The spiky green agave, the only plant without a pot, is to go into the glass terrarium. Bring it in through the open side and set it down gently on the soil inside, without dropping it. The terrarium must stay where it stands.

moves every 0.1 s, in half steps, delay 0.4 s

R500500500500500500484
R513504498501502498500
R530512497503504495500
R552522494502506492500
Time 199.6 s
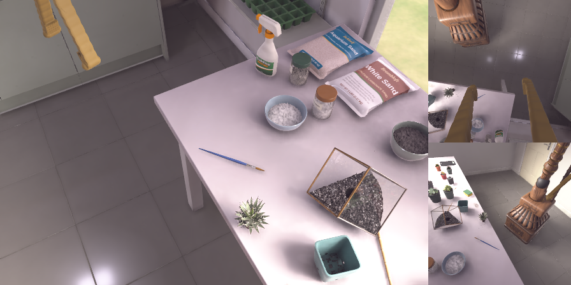C553 R414647428500600500429500570140

R572528489503506488500
R585530485506508485500
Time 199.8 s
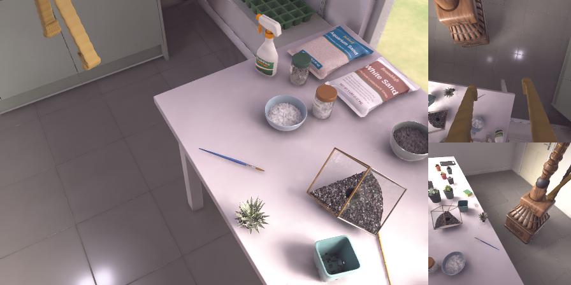C553 R415647428501600500429500570140

R595532479507508483500
R601532473506508482500
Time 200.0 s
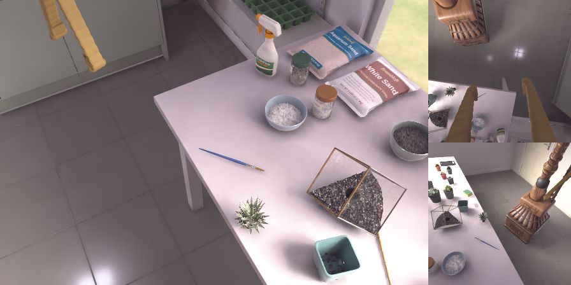C553 R420649427503600501431501572132

R602530469507508481500
R602526465507508481500
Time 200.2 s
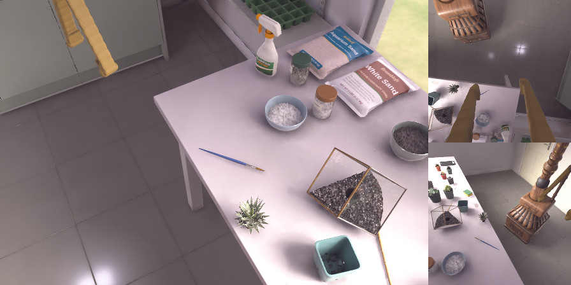C553 R429653426508600503433503574124

R602524460507508481500
R599522458507508481500
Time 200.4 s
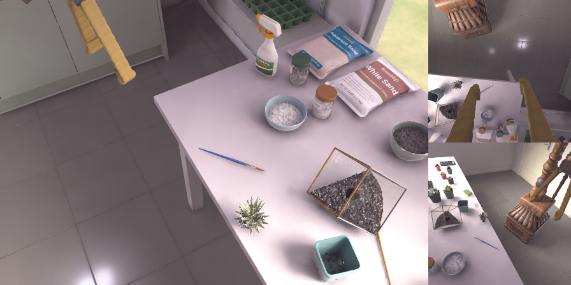C553 R440657423513599505435505576124

R598520455507506481500
R598520451507506481500
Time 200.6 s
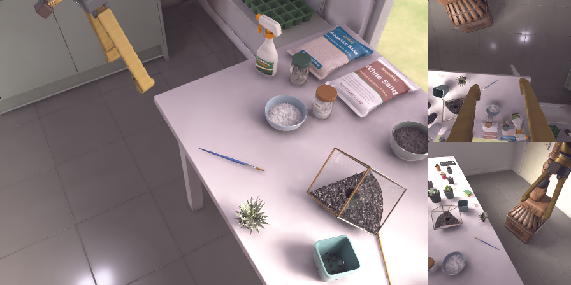C553 R451660419520598507438507578124

R596518447507506481500
R593516441507504481500
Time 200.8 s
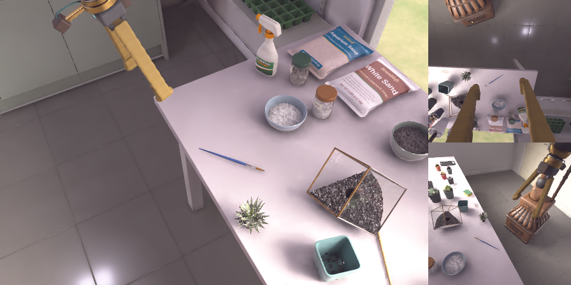C553 R462662415526596509441509580124

R592516438505502480500
R588516436505502480500
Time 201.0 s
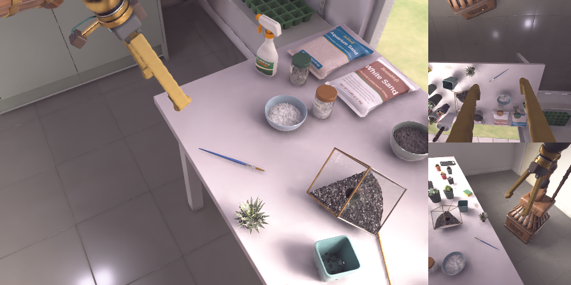C553 R473665410532594511443510581124

R585516434507502481500
R582516427507502481500
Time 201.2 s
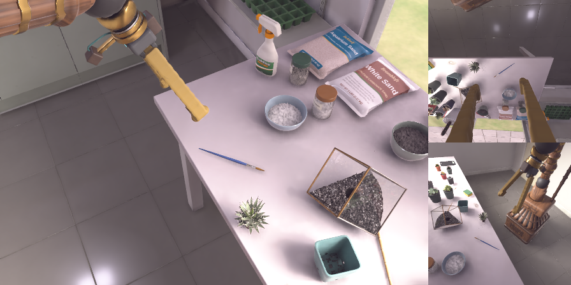C553 R483667404538592513445511583124

R578518423507500481500
R572520420507498483500
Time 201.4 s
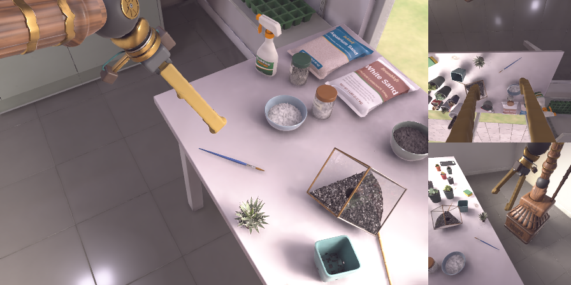C553 R493669397544589514446513583124

R567522417507496483500
R559530414507494483500
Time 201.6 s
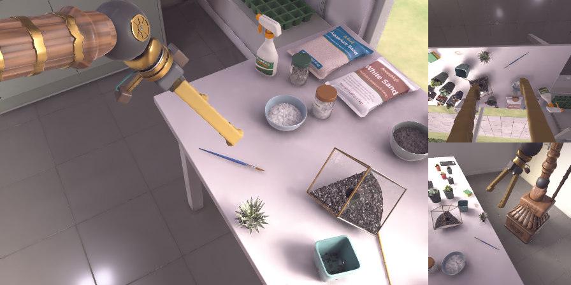C553 R502671389549586517447514584124

R550538411507492483500
R534548411508488486500
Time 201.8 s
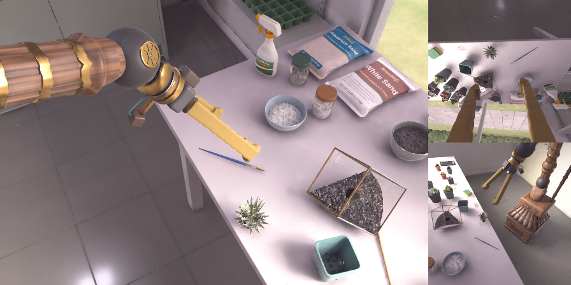C553 R510673380554582520447514584124

R514558416508484491500
R496566431506482497500
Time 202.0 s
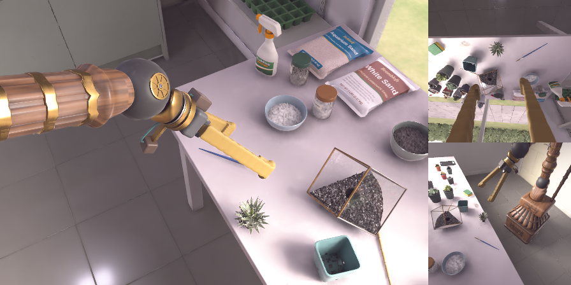C553 R517676371558578524446515583124

R482570452506484501500
R473570468507484504500
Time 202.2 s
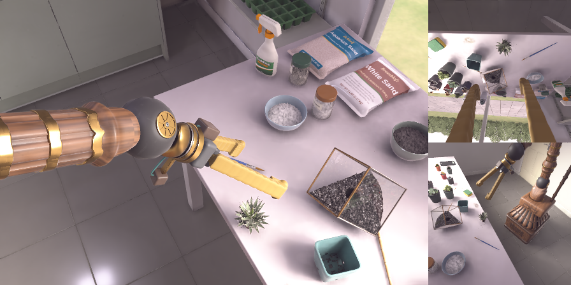C553 R521682362560574529443515581124

R465576484505482507500
R457582498503482511500
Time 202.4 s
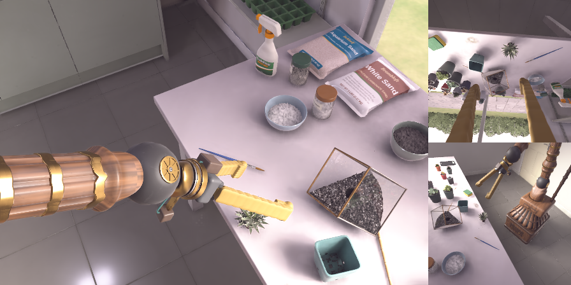C553 R521689354559572536437513577124

R457584510502484513500
R462574517503486511500
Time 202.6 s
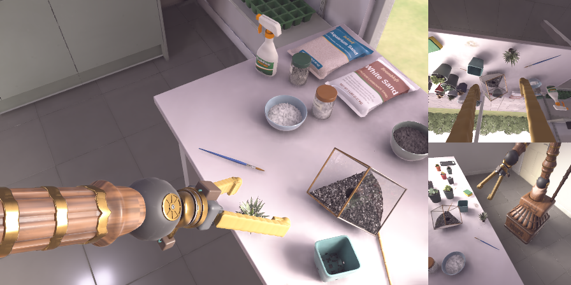C553 R518697350556572542432510573124

R470562520501488510500
R478542517500490507500
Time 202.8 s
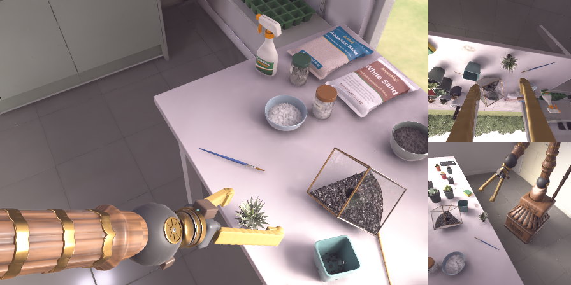C553 R513705350550573547427507568124

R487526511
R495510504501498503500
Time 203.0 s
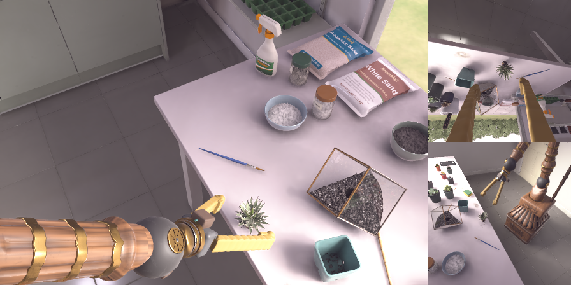C553 R509713351545574550423503564124

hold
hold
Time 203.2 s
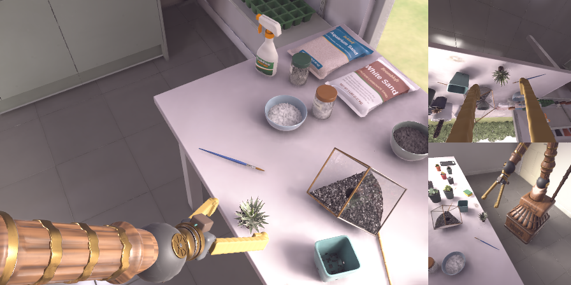C553 R507718353541575552421501561124

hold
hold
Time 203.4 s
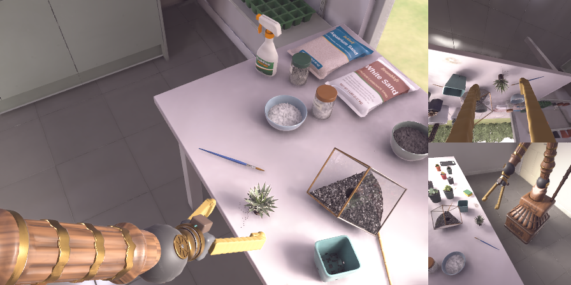C553 R506720354540575552421500561124

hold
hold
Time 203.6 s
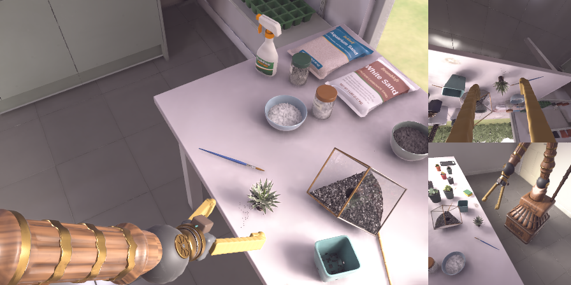C553 R506720354540576552421500561124

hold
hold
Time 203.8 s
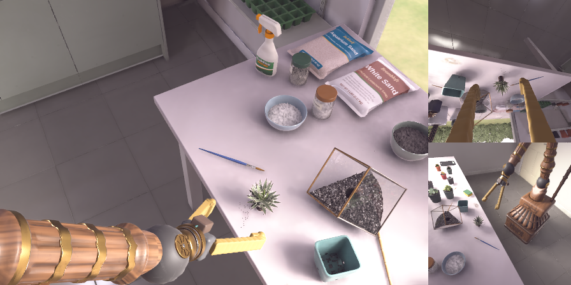C553 R506720354540576552421500561124

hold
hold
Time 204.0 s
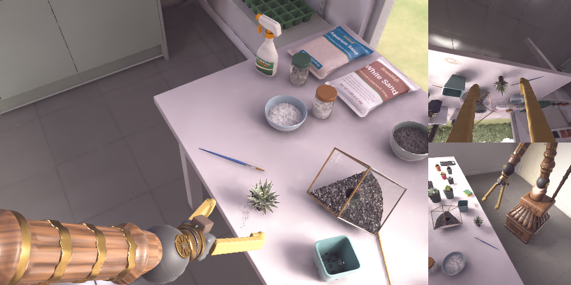C553 R506720354540576552421500561124

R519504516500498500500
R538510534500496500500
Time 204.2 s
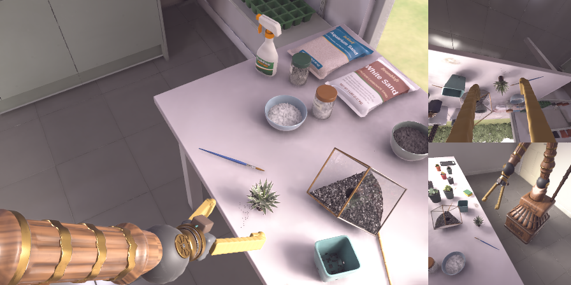C553 R506720354540576552421500561124

R552522549500492500500
R557532557500488500500
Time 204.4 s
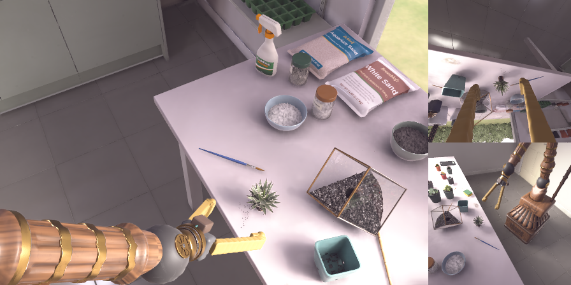C553 R506720354540576552421500561124

R553548559500488500500
R546558560501488498500
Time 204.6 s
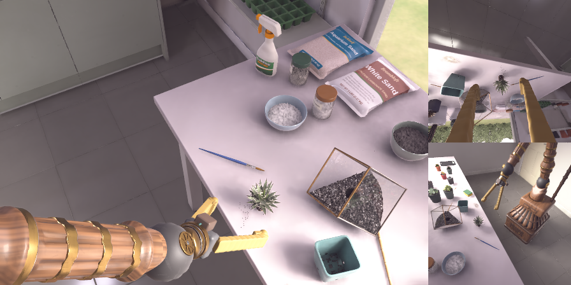C553 R510721358539576553420500560124

R537566559503490499500
R533568554503494499500
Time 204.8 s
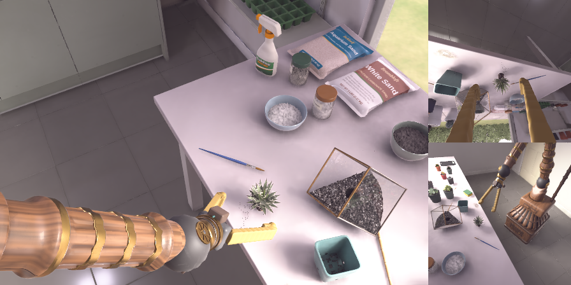C553 R516724364536576554417500556124

R527556546501496498500
R520542533501498498467
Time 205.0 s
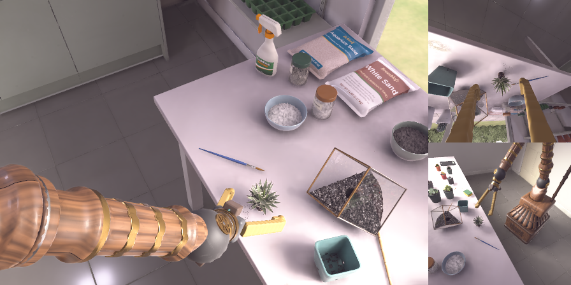C553 R521731370534576555415500552124

R513528521
R508518514
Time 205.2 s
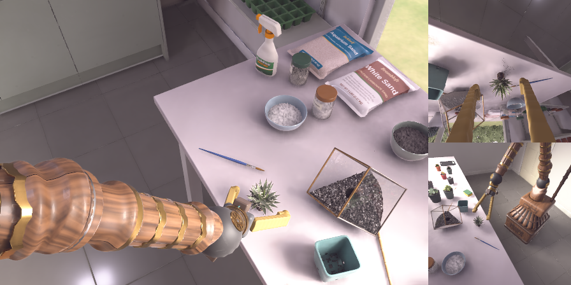C553 R525739377532576557413499550124

R503506506
hold
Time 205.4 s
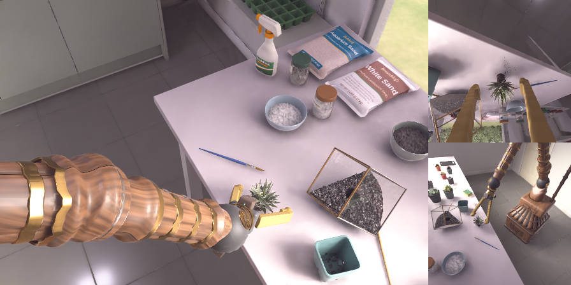C553 R527744380532576557413500549124

hold
hold
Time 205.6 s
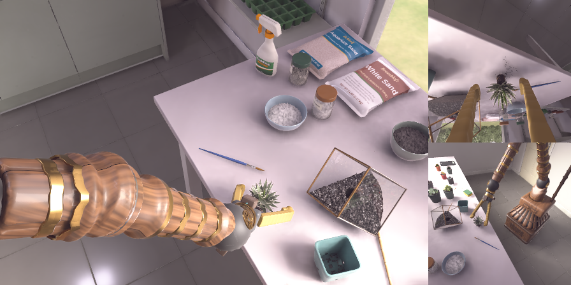C553 R528746382532576557413500549117

hold
R502486501500502500500
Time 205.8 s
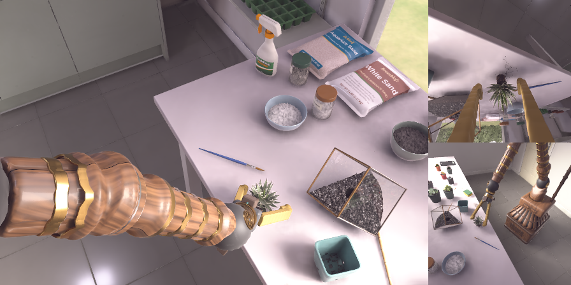C553 R528746382532576557413500549100

R504474500501504498493
R512462503503512495504
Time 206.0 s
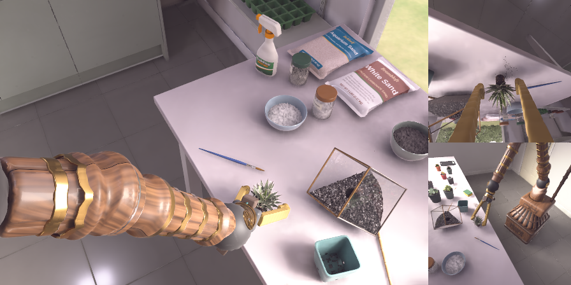C553 R528746382532575557413500549096

R519458504504518493500
R519462504505520491500
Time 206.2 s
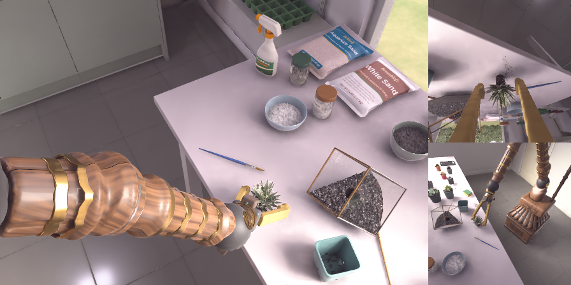C553 R528745382532575557413500549096

R520470502505518491500
R520474505502518492500
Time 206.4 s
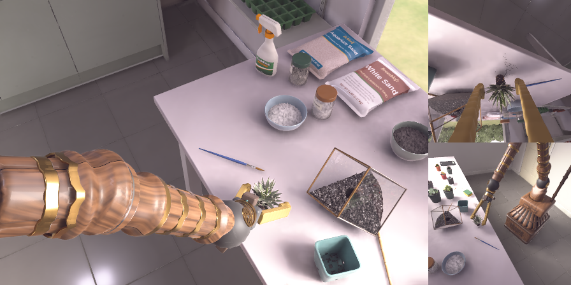C553 R530741383536574557415501553096

R520476505502518492500
R519480504504518493500
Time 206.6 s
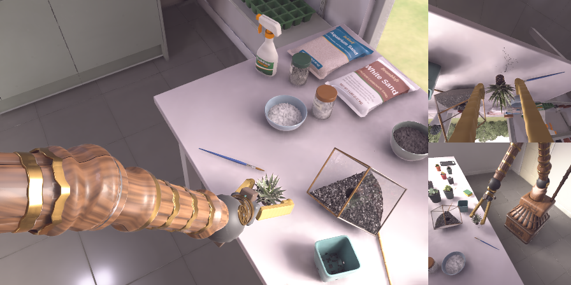C553 R532737383542572555419502559096

R520482502504516493500
R521482503504516493500
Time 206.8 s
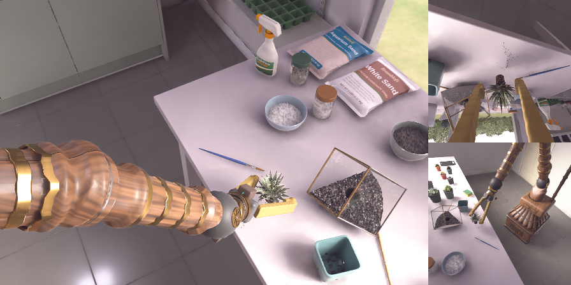C553 R534734384547570553423503564096

R521482503505518491500
R520484502505518491500
